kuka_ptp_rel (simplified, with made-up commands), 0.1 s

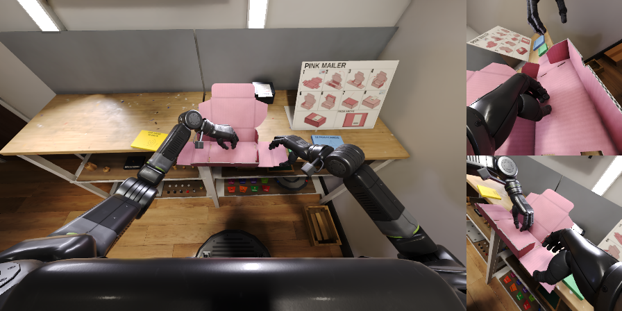R joints 6 45 -15 127 50 -53 13, 408 -169 99, 17 34 -93, 85 42 31, 59, tips 15 10 124, 21 84 125, 4 84 125, -12 85 122, -27 85 110. L joints 40 13 -33 75 68 -72 -55, 511 15 21, 4 -19 -98, -16 97 -19, 11, tips 14 -34 124, 21 -60 126, 4 -60 125, -13 -61 121, -27 -63 109. Torso joints 308. Base. Head 0 54. Camera 76 -1 588, 56 0 -83, 0 -100 0

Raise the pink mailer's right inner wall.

R: PTP_REL {A1 -1.50, A2 3.01, A3 1.35, A4 -3.01, A5 10.14, A6 3.10, A7 -9.04}
R: GRIP(64.4)
R: SET_thumb({thumb_x -0.1, thumb_y -4.3, thumb_z 0.1})
R: SET_index({index_x 0.0, index_y 3.7, index_z 0.1})
R: SET_middle({middle_x 0.0, middle_y 3.6, middle_z 0.0})
R: SET_ring({ring_x 0.0, ring_y 3.6, ring_z 0.0})
R: SET_little({little_x 0.6, little_y 1.3, little_z 0.8})
L: GRIP(23.4)
